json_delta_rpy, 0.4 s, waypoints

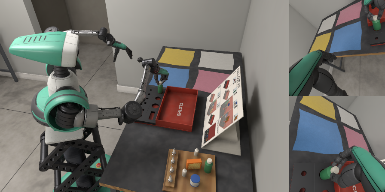R 598 108 109, -1 0 -100, 91 41 0, 13, tips 15 32 124, 24 60 125, 6 61 125, -10 43 56, -22 41 51. L 420 357 190, -1 0 -100, -100 1 1, 96, tips 15 12 123, 21 -106 124, 4 -106 125, -13 -107 122, -28 -104 102. Base. Camera 174 -1024 975, 21 75 -63, 95 -31 -5

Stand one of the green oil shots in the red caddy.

{"right": {"position": {"x": 1.0, "y": 0.0, "z": -4.1}, "grip": 0.00, "thumb": {"thumb_x": 1.4, "thumb_y": 13.0, "thumb_z": -4.0}, "index": {"index_x": -1.3, "index_y": -7.7, "index_z": -2.4}, "middle": {"middle_x": -0.2, "middle_y": -4.4, "middle_z": -1.9}, "ring": {"ring_x": 0.0, "ring_y": -0.3, "ring_z": -0.1}, "little": {"little_x": 0.4, "little_y": -0.1, "little_z": 0.2}}, "left": {"position": {"x": -0.1, "y": -0.2, "z": 0.2}}, "base": {"forward": 0.0, "left": -0.2, "turn_left": 0.0}}
